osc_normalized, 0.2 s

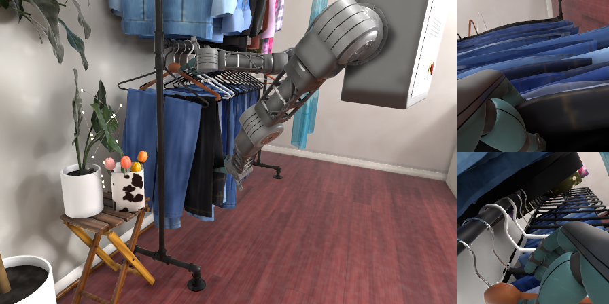R 754 -1 949, 94 7 -33, 10 -99 6, 34, tips 15 23 124, 24 71 125, 6 71 125, -10 40 67. L 637 -73 528, 92 13 -38, -19 97 -13, 1, tips 15 -35 126, 22 -51 126, 5 -50 125, -12 -48 122. Base. Camera -208 933 1027, 58 -75 -30, -78 -62 5

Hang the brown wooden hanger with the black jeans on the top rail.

[-0.164, -0.045, 0.023, -0.037, 0.026, 0.058, 0.30, 0.000, 0.000, 0.000, 0.000, 0.000, 0.000, 0.000, 0.000, 0.000, 0.000, 0.000, 0.000, -0.014, -0.004, -0.002, 0.000, 0.000, 0.000, 1.00, 0.000, 0.000, 0.000, 0.000, 0.000, 0.000, 0.000, 0.000, 0.000, 0.000, 0.000, 0.000, 0.000, 0.000, 0.000]
